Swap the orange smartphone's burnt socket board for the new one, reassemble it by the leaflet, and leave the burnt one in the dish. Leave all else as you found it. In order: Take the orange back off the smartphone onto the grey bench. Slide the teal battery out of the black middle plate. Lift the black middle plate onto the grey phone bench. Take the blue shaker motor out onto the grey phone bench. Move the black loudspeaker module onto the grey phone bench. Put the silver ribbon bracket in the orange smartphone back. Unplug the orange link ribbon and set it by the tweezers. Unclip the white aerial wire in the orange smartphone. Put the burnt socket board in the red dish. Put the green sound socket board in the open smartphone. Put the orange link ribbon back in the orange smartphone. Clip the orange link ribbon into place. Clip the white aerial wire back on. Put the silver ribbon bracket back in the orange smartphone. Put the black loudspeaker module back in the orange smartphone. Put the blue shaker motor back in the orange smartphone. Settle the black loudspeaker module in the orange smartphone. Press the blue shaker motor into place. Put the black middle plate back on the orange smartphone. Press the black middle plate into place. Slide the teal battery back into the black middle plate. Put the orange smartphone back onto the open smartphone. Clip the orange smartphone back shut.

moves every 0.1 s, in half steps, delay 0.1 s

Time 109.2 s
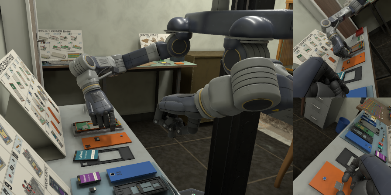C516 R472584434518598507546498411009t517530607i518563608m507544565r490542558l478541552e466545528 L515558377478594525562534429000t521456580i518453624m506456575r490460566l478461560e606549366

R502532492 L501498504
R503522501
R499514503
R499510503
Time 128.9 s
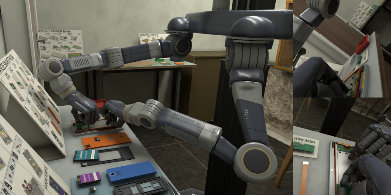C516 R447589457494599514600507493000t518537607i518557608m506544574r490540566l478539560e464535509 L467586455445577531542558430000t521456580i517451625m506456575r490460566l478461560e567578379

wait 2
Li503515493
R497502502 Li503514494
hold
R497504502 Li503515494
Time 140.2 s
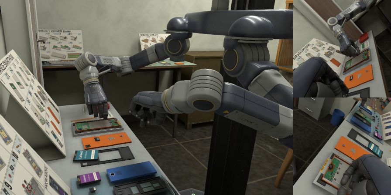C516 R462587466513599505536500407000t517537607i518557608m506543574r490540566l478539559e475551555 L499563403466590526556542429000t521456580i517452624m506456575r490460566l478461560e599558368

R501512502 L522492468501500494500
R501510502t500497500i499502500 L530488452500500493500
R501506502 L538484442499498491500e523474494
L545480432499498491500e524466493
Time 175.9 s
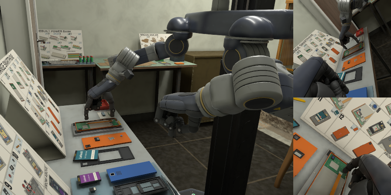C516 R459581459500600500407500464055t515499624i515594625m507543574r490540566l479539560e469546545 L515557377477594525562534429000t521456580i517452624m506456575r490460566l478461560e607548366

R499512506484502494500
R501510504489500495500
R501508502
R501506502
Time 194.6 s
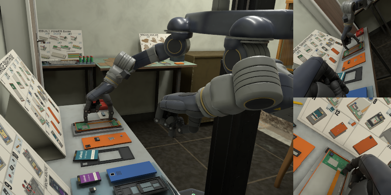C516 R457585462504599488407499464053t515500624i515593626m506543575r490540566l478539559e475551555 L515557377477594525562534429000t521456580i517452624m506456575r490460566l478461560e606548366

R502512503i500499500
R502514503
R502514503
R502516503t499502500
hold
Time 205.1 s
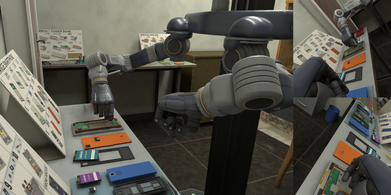C516 R467585460505600501530499405009t518530606i518563607m507544574r490540566l479540559e474549557 L515557377477594525562534429000t521456580i517452624m506456575r490460566l478461560e607548366

R493498466501562494500t500500501i500500501m500500502r500500501l500500501e495494496
R493498459499566496500t500501500i500498500m500500501
R494498456499568496500t500501499i500497499m500500497r500500498l500500498
R492498454499568496500t500500501i500499500m500500501r500500501l500500501
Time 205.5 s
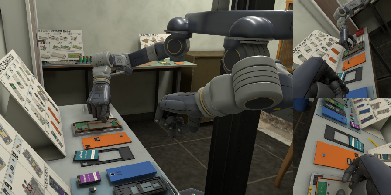C516 R465584452508600499489500401006t518532606i518562608m506543574r490540566l479539559e473547555 L515557377477594525562534429000t521456580i517452624m506456575r490460566l478461560e607548366

R492498454499566496500i500501501m500500501r500500501
R492498454501566494500t500499501
R494500456501568494500i500501500e481502428
R492500457499568496500e484500421
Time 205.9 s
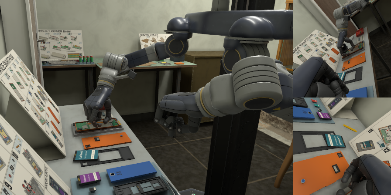C516 R464584442510599495442502419006t518532607i518562608m506543574r490540566l478539560e469547544 L515557377477594525562534429000t521456580i517452624m506456575r490460566l478461560e607548366

R493502461499564496500e490500419
R494504467499560496500e495502423
R497512475501544497500
R499520484500520500500
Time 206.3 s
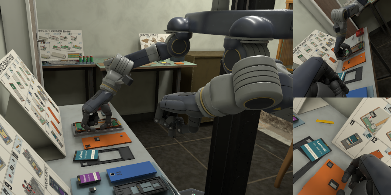C516 R462585432510599490411505455006t518532606i518562608m506543574r490540566l478539560e467547527 L515557377477594525562534429000t521456580i517452624m506456575r490460566l478461560e607548366

R498516494
R500508500
hold
hold
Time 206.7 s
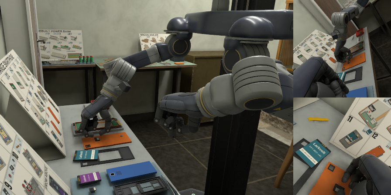C516 R461588430509599489407505463006t518532606i518562608m506543574r490540566l478539560e467549522 L515557377477594525562534429000t521456580i517452624m506456575r490460566l478461560e607548366

hold
R504506502
R504514502499498498500
R502514503
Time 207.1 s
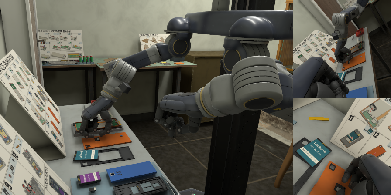C516 R462589430509599489407505463006t518532606i518562608m506543574r490540566l478539560e467549522 L515557377477594525562534429000t521456580i517452624m506456575r490460566l478461560e607548366

R501510502
hold
R501500502
hold
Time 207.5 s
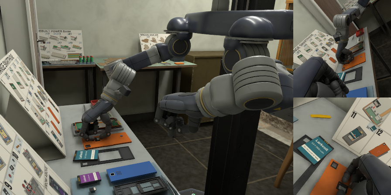C516 R462591430510599489407505462006t518532606i518562608m506543574r490540566l478539560e468551523 L515557377477594525562534429000t521456580i517452624m506456575r490460566l478461560e607548366

hold
Rt500504500i500496500
Rt500505500i500495500
hold
Rt500499500i500499500
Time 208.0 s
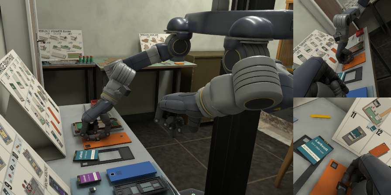C516 R462591430510599489407505462003t518534607i518560608m506543574r490540566l478539560e468551523 L515557377477594525562534429000t521456580i517452624m506456575r490460566l478461560e607548366

Rt500501498i500497498m500500499r500500498l501500499
Rm500500497r500500497l501500497
Rt500503498
R501498502i501497499m500500497r500500497
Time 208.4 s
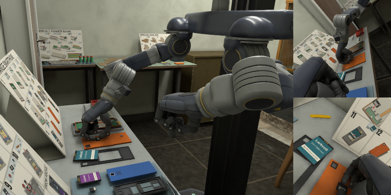C516 R462591430510599489407505462003t517533606i518559608m506543572r490540564l479539558e468551523 L515557377477594525562534429000t521456580i517452624m506456575r490460566l478461560e607548366

R501494502m500500497r500500497l500500498
R501492502m500500497l500500498
R501490502i500497499m500500497r500501497l500500498
R502490503
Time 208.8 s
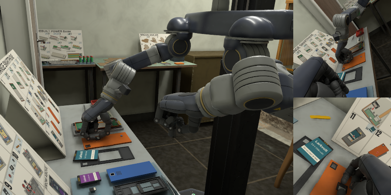C516 R462590430510599489407505462003t517533606i519559608m506543569r490540561l479540555e468550523 L515557377477594525562534429000t521456580i517452624m506456575r490460566l478461560e607548366

R502488503t501503499m500501498l500501498
hold
hold
hold
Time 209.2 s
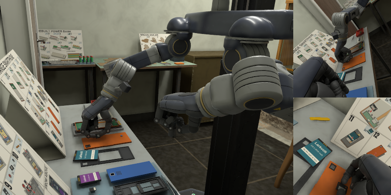C516 R462589430510599489407505462003t518533606i518559608m506544566r490541560l479540554e467550523 L515557377477594525562534429000t521456580i517452624m506456575r490460566l478461560e607548366

R501486504
R501474509e494484502
R508472526e494486516
R518478546498502501500e500498534
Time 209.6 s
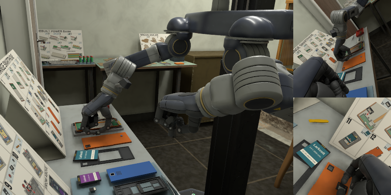C516 R462585431510599489407505462003t518533606i518559608m506544566r490541560l479540553e467548523 L515557377477594525562534429000t521456580i517452624m506456575r490460566l478461560e607548366

R526486565498504504500e505508550
R529496577498506504500e512516562
R529502580e515516567
R527504574498504501500e519514562
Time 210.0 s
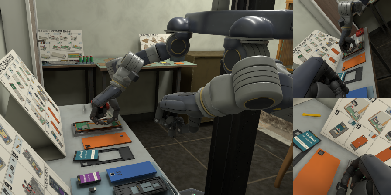C516 R467583443507599487406502465003t518533606i518559608m506544566r490541560l479540553e468550534 L515557377477594525562534429000t521456580i517452624m506456575r490460566l478461560e607548366

R520512554e519514548
R513520530e513512530
R505520514501500502500
R502516506
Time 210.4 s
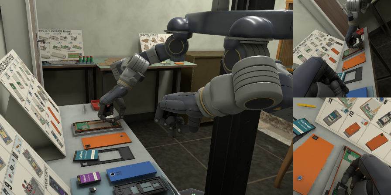C516 R471586455507599486406501467003t518533606i518559608m506544566r490541559l479540553e472553545 L515557377477594525562534429000t521456580i517452624m506456575r490460566l478461560e607548366

hold
hold
hold
R501500502500498500500
R501502502500494500500
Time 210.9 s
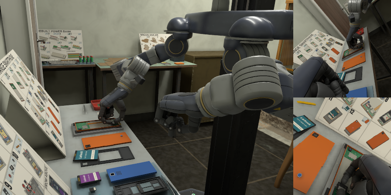C516 R471588455506599486406501467003t518533606i518559608m506544566r490541559l479540553e472554546 L515557377477594525562534429000t521456580i517452624m506456575r490460566l478461560e607548366

R501502502
R501502502
R501504502
hold
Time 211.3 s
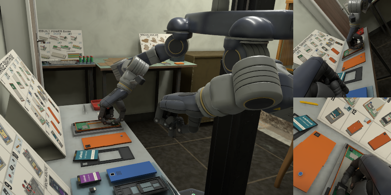C516 R471589455506599487407501464004t518533606i518559608m506544566r490541559l479540553e473554546 L515557377477594525562534429000t521456580i517452624m506456575r490460566l478461560e607548366

hold
hold
Rt500502499i500498499
Rt500500499i500499500
R501500502t500498500i500502500
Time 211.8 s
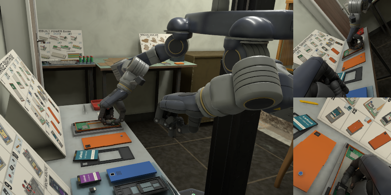C516 R471589455506599487407501464004t518533606i518559608m506544566r490541559l479540553e473554547 L515557377477594525562534429000t521456580i517452624m506456575r490460566l478461560e607548366

hold
Ri500503500
Rm500500501r500500501l500500501
hold
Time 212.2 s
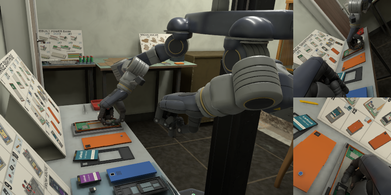C516 R471589455506599487407501464006t518532606i518561608m506544566r490541560l479540553e473554547 L515557377477594525562534429000t521456580i517452624m506456575r490460566l478461560e607548366

R501496502
R501494502
R502492503t500500501m500499502r500500502l500499501
R502492503t500501500m500499504l500500502
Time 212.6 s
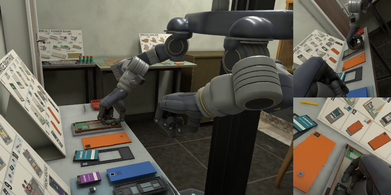C516 R471588455506599487407501464007t518532606i518562608m506544567r490541560l478540554e473554546 L515557377477594525562534429000t521456580i517452624m506456575r490460566l478461560e607548366

R501490502m500499505r500500503l500500503
R501490502m500500504
R501494502m500500503r500500502
Rr500500502l500500501
